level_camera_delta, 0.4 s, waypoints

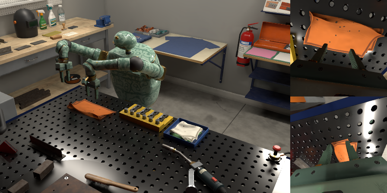R -540 875 1892, 4 97 -24, 55 18 82, 40. L -335 920 1747, 0 100 0, -83 0 56, 64. Base. Camera 1026, 0 47 88, 100 -1 0

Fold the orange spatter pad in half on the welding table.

R544593393518500491490 L500500500500500500500 B500500500
